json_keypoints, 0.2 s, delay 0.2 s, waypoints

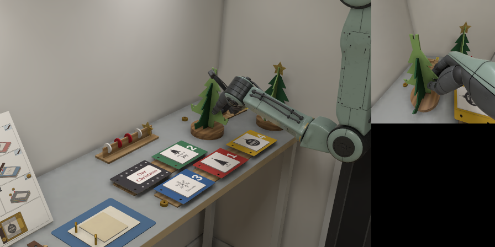R 191 -457 99, 25 -59 -77, -89 -45 6, 0, tips 20 45 148, 31 63 149, 8 62 150, -13 52 67. Camera 979 1017 862, -37 -82 -44, -92 39 5
{"arm": {"points": [161.4, -386.1, 190.9, 199.9, -452.5, 98.2, 182.2, -461.6, 99.5], "thumb": [20.2, 45.4, 148.4], "index": [30.9, 62.7, 149.5], "middle": [8.1, 62.5, 149.5], "ring": [-13.5, 52.0, 67.3]}}

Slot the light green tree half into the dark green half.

{"arm": {"points": [161.7, -385.9, 184.9, 200.3, -452.4, 92.2, 182.5, -461.5, 93.5], "thumb": [22.8, 69.4, 138.0], "index": [27.3, 50.9, 144.6], "middle": [7.3, 50.7, 143.1], "ring": [-13.4, 51.1, 67.2]}}
